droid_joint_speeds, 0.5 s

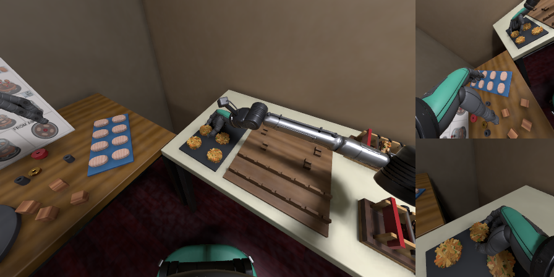R joints 68 45 -74 103 50 -41 75, 559 -21 24, -1 59 -80, 100 3 1, 33, tips 15 13 124, 15 79 125, 6 43 71, -10 40 63, -21 39 57. L joints 70 123 -49 126 124 -60 -20, 346 394 220, 0 -1 -100, -90 43 0, 96, tips 15 12 123, 21 -106 124, 4 -106 125, -13 -107 122, -28 -104 102. Torso joints 234. Base. Camera 143 -3 424, 67 -2 -74, -3 -100 0

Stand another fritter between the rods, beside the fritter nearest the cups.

[0.06, 0.04, 0.04, 0.07, 0.07, -0.10, -0.01, 0.82, 0.002, 0.000, 0.000, 0.000, 0.000, 0.000, 0.000, 0.002, -0.005, 0.000, 0.001, -0.002, -0.001, 0.002, -0.006, 0.00, 0.00, 0.00, 0.00, 0.00, 0.00, 0.00, 0.00, 0.000, 0.000, 0.000, 0.000, 0.000, 0.000, 0.000, 0.000, 0.000, 0.000, 0.000, 0.000, 0.000, 0.000, 0.000, 0.000, 0.000, 0.000, 0.000]
